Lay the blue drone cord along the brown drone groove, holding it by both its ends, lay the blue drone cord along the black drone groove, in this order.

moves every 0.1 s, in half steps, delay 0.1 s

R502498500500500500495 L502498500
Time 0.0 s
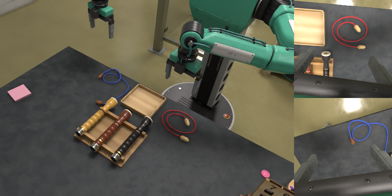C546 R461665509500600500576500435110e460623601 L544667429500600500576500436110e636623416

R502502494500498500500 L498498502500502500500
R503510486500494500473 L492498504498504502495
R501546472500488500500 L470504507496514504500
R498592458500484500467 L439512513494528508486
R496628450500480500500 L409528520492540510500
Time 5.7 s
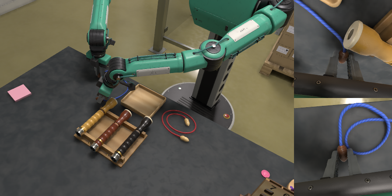C546 R457716492500600500588500453018e462643583 L463712449462592510475500403018e576651458

R478434505496514498500 L537422528500488500500
R466426502492526494500 L557422521500470500500
R458422496488536493500 L576422511502450500500
R454426490486544493500 L592424496502428500500
R455428486484548493500 L603426487500414500500
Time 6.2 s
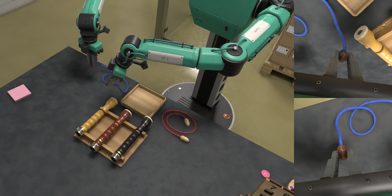C546 R449698492504600493576493435018e461638588 L476692454460592499502500400018e589642440

R453428484482550493500 L611426479500402498500
R449426484482552497500e498474504 L619422477500392498500
R451424480480554499500 L625416476500384500500
R455420476480554501500 L631414472500382500500
R459418472480554501500 L628412466500380498500e529436485
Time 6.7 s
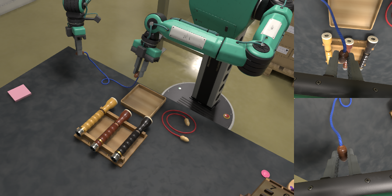C546 R436679487501597475537477410018e460632591 L507672448477592468582501443018e604630428

R465420466480556503500 L622414457500380498500e530384493
R468426461480556507500 L615414445500378498500e542340504
R468436457480554509500 L611414435500378498500e551330518
R470448449481550511500 L601420426502382500500e551344532
R475466443485544511500 L589434424502386500500e542376536
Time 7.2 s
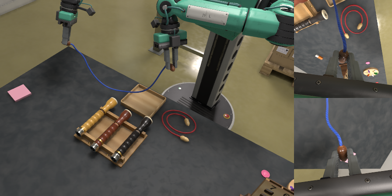C546 R426660477481591462492460409018e460625588 L537651435518592465589500546018e615598427

R481480433490534510500 L570454419500400500500e527422529
R485490423494522506500 L546472414500422500500e509470512
R492500418496512504500 L524490413500450500500
R496502416 L510498414500472500500
R500504416500502502500 L504506418
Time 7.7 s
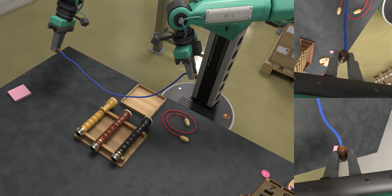C546 R421657458468587462474453416018e463623570 L549643413536592486537499593018e622581432

R500508416500500502500 L500508416498498500500
R501512426 L501512426
R501514442 L501514442
R502512458 L500512458e476520501
R501510470 L499510470
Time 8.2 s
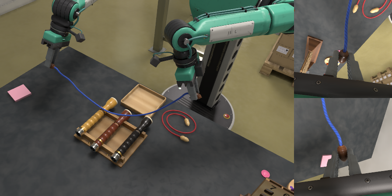C546 R420660438467587463474453416018e471623548 L549646393537592487534499594018e618588430

R501506482 L501506482
R502504492 L502504492
L502500498
hold
hold
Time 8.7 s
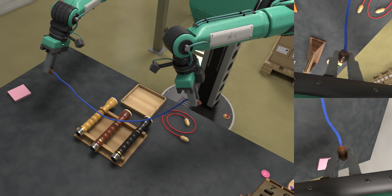C546 R420662435467586462474453416018e475624541 L549648389537592487534500594018e616590430

hold
hold
hold
R504498504 L500500502
hold
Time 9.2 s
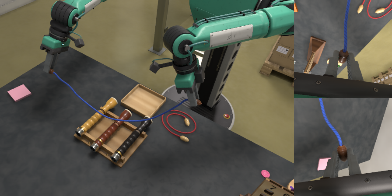C546 R420662435467586462474453416018e475624541 L548648389537592487535500594018e616590430

hold
hold
hold
hold
hold
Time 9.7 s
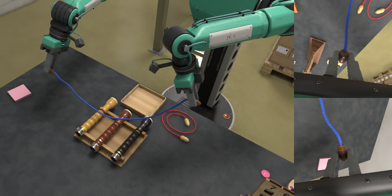C546 R420662435467586462474453416018e475624542 L548648389537592487535500594018e616590430

hold
hold
hold
hold
hold
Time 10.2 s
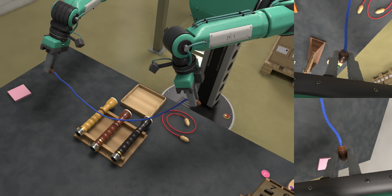C546 R420662435467586462474453416018e475624542 L548648389537592487535500594018e616590430

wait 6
R506498510500502500500 L502500498
R509500516 L500500496500502500500
R509500516500504500500 L500500496500504500500
R507500514500506500500 L500500496500506500500
R513502521500508500500 L500504492500508500500
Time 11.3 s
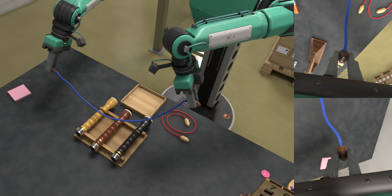C546 R421663437466586463472453416018e473624545 L548648388536592486536500593018e616591430

R517504529500508500500 L499506488500510500500
R513504527500508500500 L498504490498508500500
R509500516500508500500 L500500494498508500500
R509500512500506500500 L502500496
R509500512 L502500494500504502500
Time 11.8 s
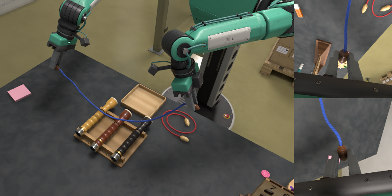C546 R424664442463586466466453418018e470624551 L547649386536592483543500590018e615592430

R506500510
hold
hold
hold
hold
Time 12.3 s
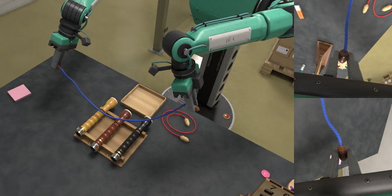C546 R424664444463586466466453419018e469624553 L547650385535592482544500590018e615592430

hold
hold
R502496500
L502500502
hold
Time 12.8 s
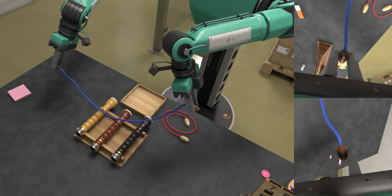C546 R424664443463586466466453419018e469624552 L547650385535592482544500590018e615592430

hold
hold
R502500502 L502500502
R502504500 L502504500
R500508500 L502508500
R502510500 L502510500
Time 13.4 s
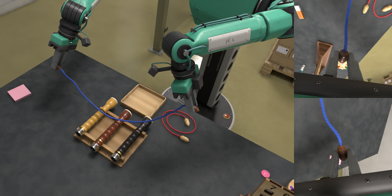C546 R424665443463586466466453419018e469624552 L547651385535592482544500590018e615593430

R502514500 L502514498
R500516498 L502516498
R500518498 L500520498
R500518498 L500520500
R500518500 L500518500
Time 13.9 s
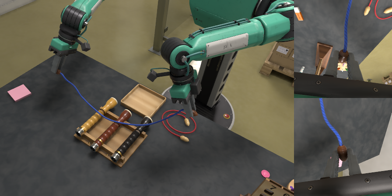C546 R424670442463586466466453419018e469626551 L546655384535592483544500590018e614595429

R502518500 L502514500
R502518502 L502512500
R502516502 L502510500
R502512502 Le484506505
R502506500 L502502502
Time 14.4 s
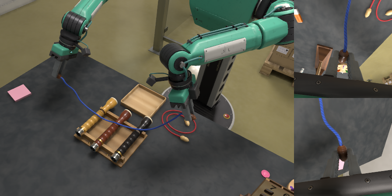C546 R423675442463586466466453419018e470629551 L546659384535592483544500590018e614597428

hold
hold
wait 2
R502498502 L506500506
L509502512
L511502515
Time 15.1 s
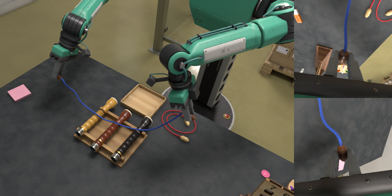C546 R423676442463586466466453419018e470630551 L546660384535592482544500590018e614597429

L511504515
L511506513
L511508513
L514510511
R504498502 L516516509
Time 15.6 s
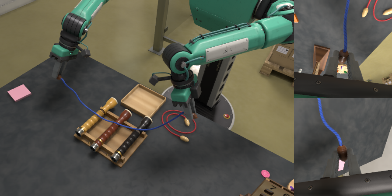C546 R423676442463586466466453419018e470630551 L548662387535592482544500590018e617596427

R506498506 L514522503
R508498508 L512528497
R509498512 L512530493
R513496517 L512530493
R513496519 L512532495
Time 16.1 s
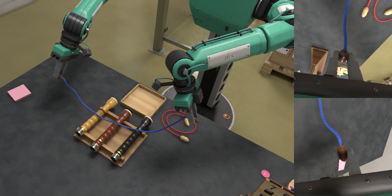C546 R424676443463586466466453419018e469630553 L551668387535592482544500590018e620598425

R513496519 L510532496500500500500e492518498
R513498519 L508532498e490516500
R513498515 L504528500
R508498510 L504520500
R506498506 L504510500
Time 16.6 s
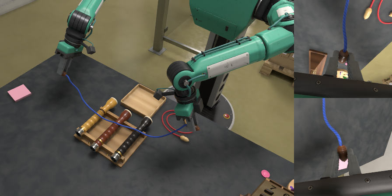C546 R427676448463586466466453419018e467630558 L553677386535592483544500590018e620602424

hold
L502500502
hold
hold
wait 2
R504512502504504496500 L502510502
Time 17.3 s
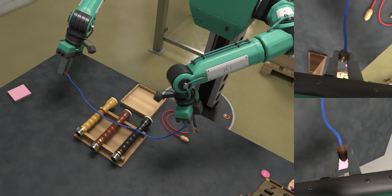C546 R427676448463586466466453419018e466630559 L553678386535592483544500590018e620603424

R504530506508508490500 L504528498
R505564516515516481500 L507560486
R505592528521520473500 L509586474e486570489
R508608536523522467500 L511602466e486582491
R508608540524522465500 L514604463
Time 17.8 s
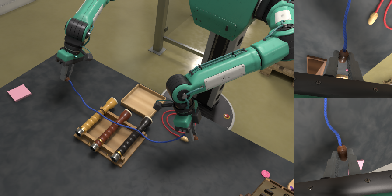C546 R428688451472594478452467419018e469634553 L554690383535592483544500590018e619611422

R510604542521522467500 L514600461
R510594540519518469500 L514592461
R508570534513512479500 L513570467
R505542526507506488500 L511542474
R503518516 L505520488
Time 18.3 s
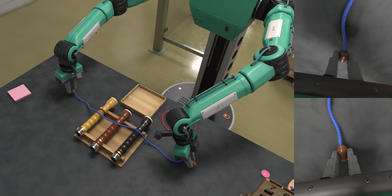C546 R430715461498600499434498425018e476646543 L557715372535592483544499590018e615629422

R504508508 L502510498
L502504502
R502500502
hold
hold
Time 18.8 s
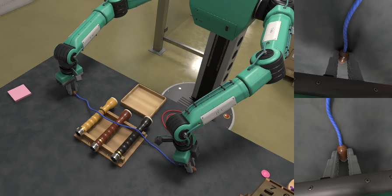C546 R430718462500600500433500426018e476648543 L557719371535592483544500590018e614632423

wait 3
R504498504
hold
L502498502
hold
hold
R502496502500500500532 L502498502500500500532
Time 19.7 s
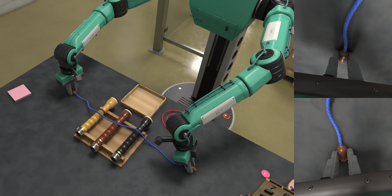C546 R430718463500600500433500426018e476648543 L557719371535592483544500590018e614632423

hold
hold
hold
R504494504 L504496502
R504482504 L504482502
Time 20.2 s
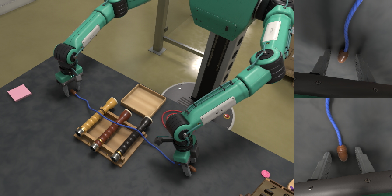C546 R430718463500600500433500426050e476648543 L557719371535592483544500590050e614633423

R502464502 L502464502e494482502
R502438502 L502436502
R502416502 L502416502
R504406504 L502406502
R504408502 L502410502e504458502
